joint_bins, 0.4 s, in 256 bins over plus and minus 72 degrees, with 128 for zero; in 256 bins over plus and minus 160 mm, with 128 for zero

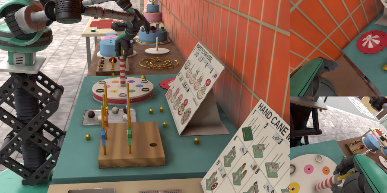R joints -62 138 61 86 145 -73 -90, 474 -132 153, 0 0 -100, -47 88 0, 17, tips 14 31 124, 24 64 125, 6 61 125, -10 41 65, -21 39 58. L joints 94 58 -77 101 -109 71 -147, 575 219 208, -1 1 -100, -98 20 1, 96, tips 15 12 123, 21 -106 124, 4 -106 125, -13 -107 122, -28 -104 102. Torso joints 254. Base. Camera 416 -1719 573, 10 93 -37, 99 -11 -1

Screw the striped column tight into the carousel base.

156 114 101 164 104 182 210 2 128 131 126 127 125 127 127 127 127 128 128 127 128 128 126 128 128 128 127 128 128 128 255 128 128 128 128 128 128 128 128 128 128 128 128 128 128 128 128 128 128 128
